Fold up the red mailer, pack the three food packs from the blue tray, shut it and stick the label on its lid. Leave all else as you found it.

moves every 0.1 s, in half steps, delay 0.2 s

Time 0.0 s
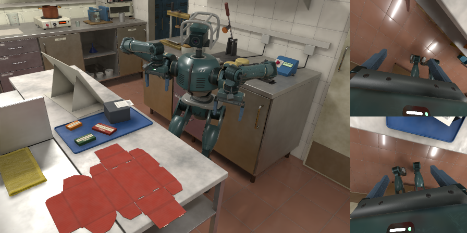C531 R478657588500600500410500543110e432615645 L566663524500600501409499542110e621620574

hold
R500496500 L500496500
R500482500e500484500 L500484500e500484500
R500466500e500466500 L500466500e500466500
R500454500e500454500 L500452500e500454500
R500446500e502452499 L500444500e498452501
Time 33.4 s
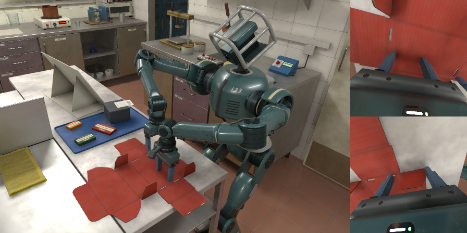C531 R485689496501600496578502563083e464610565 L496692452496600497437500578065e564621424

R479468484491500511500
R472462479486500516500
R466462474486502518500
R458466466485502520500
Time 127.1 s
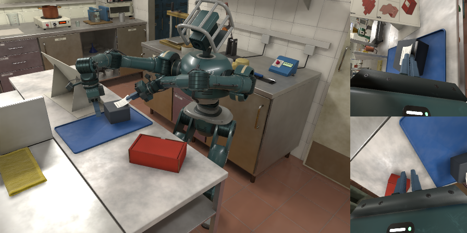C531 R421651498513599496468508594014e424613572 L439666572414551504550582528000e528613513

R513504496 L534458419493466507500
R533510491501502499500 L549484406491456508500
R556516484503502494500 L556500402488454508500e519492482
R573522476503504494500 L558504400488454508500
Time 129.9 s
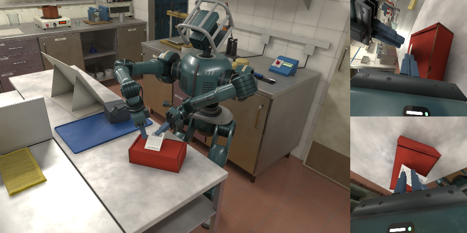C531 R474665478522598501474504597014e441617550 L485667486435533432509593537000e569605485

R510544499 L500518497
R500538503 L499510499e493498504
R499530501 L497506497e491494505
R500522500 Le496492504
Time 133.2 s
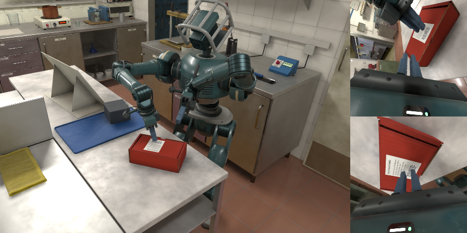C531 R482672487522598501475505597014e438620552 L510655498472544415496588547009e564590496

R501520501 Le500492506
R500514500
hold
hold
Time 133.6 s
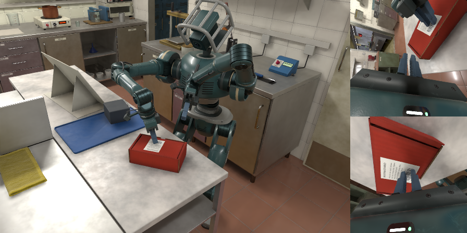C531 R482675487522598501475505597013e437622553 L514652499480546414493587548009e565582501

hold
hold
L499500496
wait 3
R500488500501500499532 L499502499500500500536
R494462503
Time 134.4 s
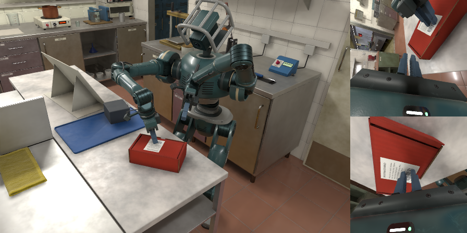C531 R482675487522598501475505597013e437622553 L514652499480546414493587548009e565582501

R474440513500500500500
R448434526
R428442537
R418454541
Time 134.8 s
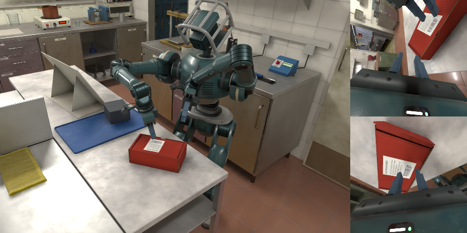C531 R480669489522598501475504597033e436619555 L514652498480546414493587549031e565582501

R416458542 L500500500
R419460539
R431466534
R447474528
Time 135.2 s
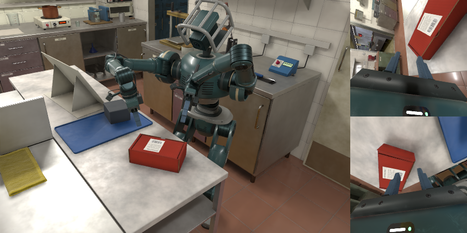C531 R464658497522598501475505597045e427615566 L514652498480546414493587548045e565582501

R471486516
hold
hold
hold
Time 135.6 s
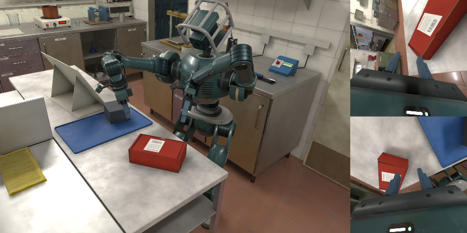C531 R452652503522598501475504597045e423614573 L514652498480546414493587548045e565582501

hold
hold
L501500501
hold
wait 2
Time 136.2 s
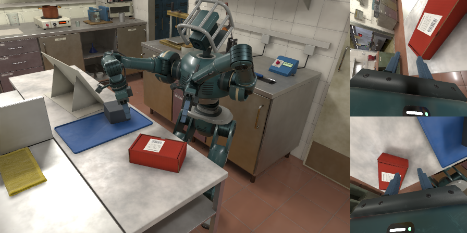C531 R452652503522598501475504597045e423614573 L514652498480546414493587549045e565582501

hold
hold
hold
hold
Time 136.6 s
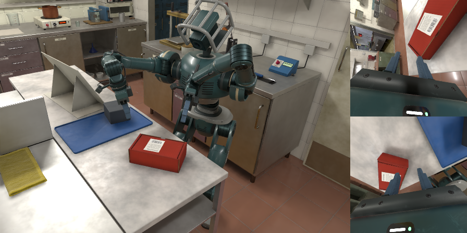C531 R452652503522598501475504597045e423614573 L514652498480546414493587548045e565582501

hold
hold
hold
hold
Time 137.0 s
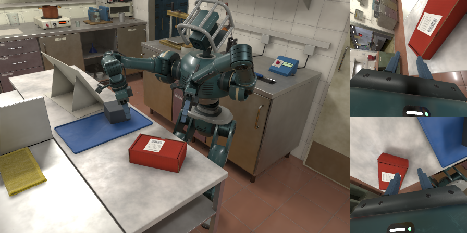C531 R452652503522598501475504597045e423614573 L514652498480546414493587548045e565582501

done
